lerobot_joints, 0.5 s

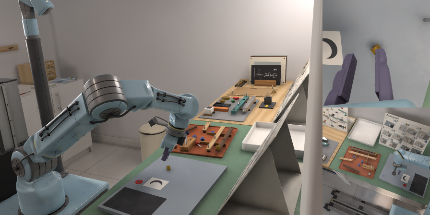R joints 7 52 69 101 -58 89 36, 408 281 81, -37 -4 -93, -17 99 2, 28. Torso joints 417. Base. Camera 890 -628 559, -46 84 -28, 89 46 -7
{"j1.pos": 7.3, "j2.pos": 52.4, "j3.pos": 69.4, "j4.pos": 101.2, "j5.pos": -58.3, "j6.pos": 89.2, "j7.pos": 35.8, "grip.pos": 39, "t1.pos": 416.6, "forward.pos": 0.0, "left.pos": 0.0, "turn_left.pos": 0.0}

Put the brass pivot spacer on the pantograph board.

{"j1.pos": 4.5, "j2.pos": 50.2, "j3.pos": 70.6, "j4.pos": 104.0, "j5.pos": -66.0, "j6.pos": 88.9, "j7.pos": 23.8, "grip.pos": 39, "t1.pos": 415.4, "forward.pos": 0.0, "left.pos": -0.2, "turn_left.pos": 0.0}
